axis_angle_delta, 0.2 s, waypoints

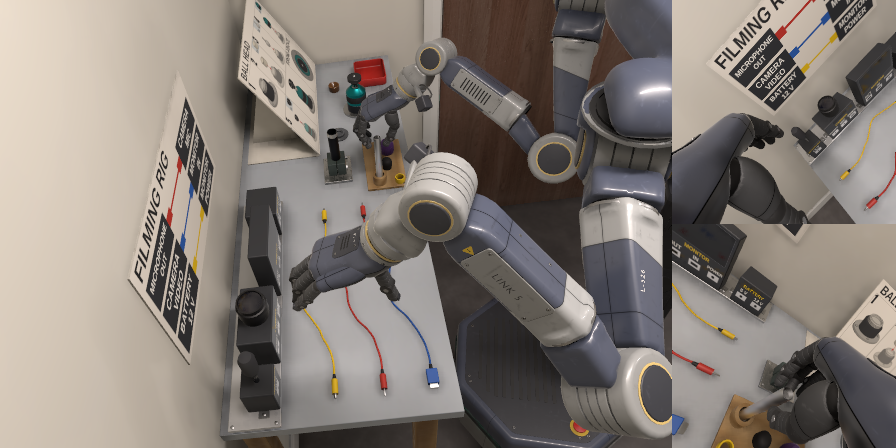R 467 -140 136, 7 1 -100, 99 15 8, 24, tips 15 28 124, 21 66 125, 4 67 125, -12 66 122, -28 69 109. L 419 397 350, 0 0 -100, -100 0 0, 96, tips 15 12 123, 21 -106 124, 4 -106 125, -13 -107 122, -28 -104 102. Base. Camera 292 782 954, 21 -62 -76, -98 -18 -12

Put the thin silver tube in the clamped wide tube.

right position: 0.0 0.0 0.0; gripper: 1.7; thumb: 0.0 0.3 0.0; index: 0.0 -0.5 0.0; middle: 0.0 -0.4 0.1; ring: 0.0 -0.5 0.0; little: 0.0 -0.5 0.0
left position: 0.0 0.0 0.0; rotation: 0.74 -0.67 -0.06 0.1
base: 0.0 0.0 0.0
